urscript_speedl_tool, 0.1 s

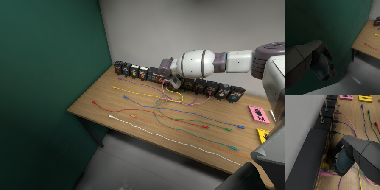R 223 619 677, -13 85 51, 81 39 -44, 0, tips 24 43 133, 27 71 136, 9 56 78. L -566 215 113, 21 98 -5, 61 -17 -78, 6, tips 24 -39 133, 26 -78 135, 9 -54 93. Base. Head -27 47. Camera 655, 0 73 68, 100 0 0

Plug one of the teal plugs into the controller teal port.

speedl(in_tool([0.000, 0.000, 0.000, 0.00, 0.00, 0.00]), a=5) # right
rq_move(255) # right
set_thumb([0.000, 0.000, 0.000]) # right
set_index([0.000, 0.000, 0.000]) # right
set_middle([0.000, 0.000, 0.000]) # right
speedl(in_tool([0.000, 0.000, 0.000, 0.00, 0.00, 0.00]), a=5) # left
rq_move(241) # left
set_thumb([0.000, 0.000, 0.000]) # left
set_index([0.000, 0.000, 0.000]) # left
set_middle([0.000, 0.000, 0.000]) # left
set_base([0.000, 0.000, 0.00])
set_head([0.00, 0.00])
